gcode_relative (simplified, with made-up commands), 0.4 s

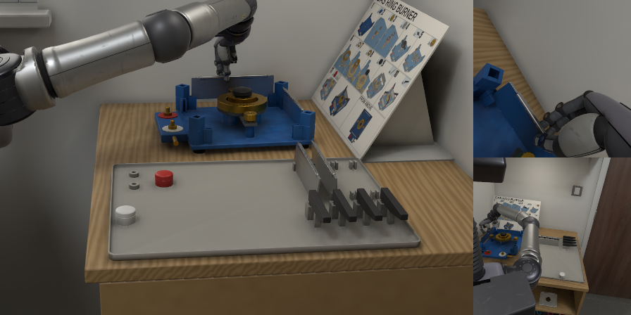R 624 -32 94, 8 -2 -100, 35 94 1, 2, tips 13 30 105, 20 46 106, 6 45 106, -8 37 47. Base. Camera -393 -1390 549, 57 74 -36, 79 -61 2

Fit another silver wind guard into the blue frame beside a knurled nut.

G91 G1 X-1.0 Y0.7 Z-13.3 A-0.4 B-0.2 C0.0 S0.0
